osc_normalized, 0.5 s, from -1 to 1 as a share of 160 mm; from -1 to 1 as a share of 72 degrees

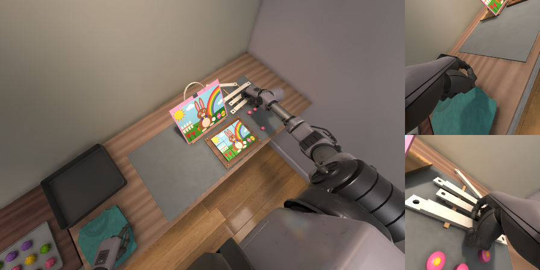R 456 -601 21, 12 0 -99, 98 -13 12, 11, tips 15 26 108, 22 62 110, 5 43 74, -11 40 66, -27 38 59. L 260 329 94, -1 0 -100, -85 53 1, 0, tips 33 -78 94, 26 -110 122, 5 -40 64, -11 -37 58, -27 -36 54. Base. Head -39 69. Camera 203 -36 828, 28 -23 -93, -63 -77 0

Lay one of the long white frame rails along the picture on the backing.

[-0.010, 0.009, 0.155, 0.000, 0.000, 0.000, 1.00, 0.002, 0.044, -0.015, -0.007, -0.035, -0.014, 0.000, 0.000, -0.027, 0.000, 0.000, -0.027, 0.000, 0.000, -0.019, 0.000, 0.000, 0.000, 0.000, 0.000, 0.000, 1.00, 0.000, 0.000, 0.000, 0.000, 0.000, 0.000, 0.000, 0.000, 0.000, 0.000, 0.000, 0.000, 0.000, 0.000, 0.000, 0.000, 0.000, 0.000, 0.000, 0.000]
